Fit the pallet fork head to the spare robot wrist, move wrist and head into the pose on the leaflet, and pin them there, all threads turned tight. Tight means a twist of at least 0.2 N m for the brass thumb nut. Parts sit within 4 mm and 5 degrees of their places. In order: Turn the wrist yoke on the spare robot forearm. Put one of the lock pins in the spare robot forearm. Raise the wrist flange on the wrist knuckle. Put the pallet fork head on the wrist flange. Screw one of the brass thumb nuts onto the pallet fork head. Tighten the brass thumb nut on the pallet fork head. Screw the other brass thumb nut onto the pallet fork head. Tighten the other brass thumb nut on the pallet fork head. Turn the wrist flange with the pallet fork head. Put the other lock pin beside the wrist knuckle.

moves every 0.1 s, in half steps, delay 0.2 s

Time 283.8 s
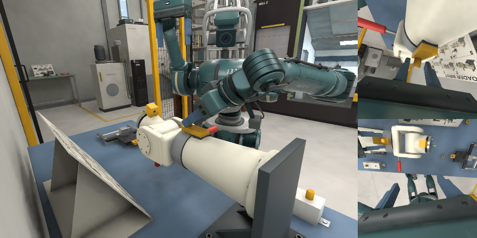C518 R492491412500600501415499553087e481458483 L502538367438562549437499422039e599520378

R447562550500538500500e407528546 L505476554472510498500
R447562550500538498500e409538544 L507502563466510497500
R447564550500538498500e419542546 L508510567464510497500
R447564550500538500500e427544546 L508508567466512497500
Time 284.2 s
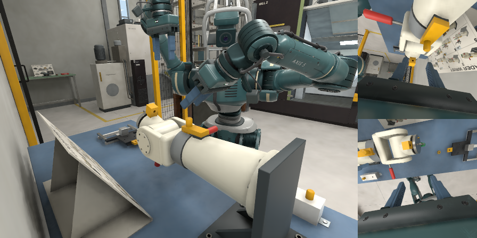C518 R482503422499600501429499571062e464462492 L503529374441568543434490425044e601513379

R447562548500538500500e437542548 L507506567466512497500
R447562550502538500500e439546547 L505508564464512497500
R447564550502538500500e445550550 L503510564464512497500
R447564550500538500500e447558550 L500514561466512497500
